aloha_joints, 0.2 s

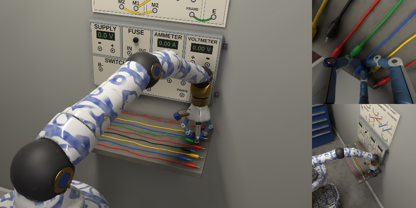R joints 12 68 -14 49 12 65 -36, 654 -204 819, -2 -3 -100, 97 23 -3, 15, tips 0 -17 132, 11 6 132, -14 8 132. Torso joints 520. Base. Camera -290 -312 1456, 85 25 -47, 30 -95 5
[0.215, 1.180, -0.250, 0.856, 0.212, 1.136, -0.634, 0.10, 0.000, -0.017, 0.132, 0.011, 0.006, 0.132, -0.014, 0.008, 0.132, 0.520, 0.000, 0.000, 0.000]

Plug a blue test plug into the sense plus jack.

[0.216, 1.189, -0.250, 0.851, 0.212, 1.136, -0.633, 0.09, 0.000, -0.016, 0.132, 0.007, 0.005, 0.133, -0.015, 0.008, 0.132, 0.520, 0.000, 0.000, 0.000]
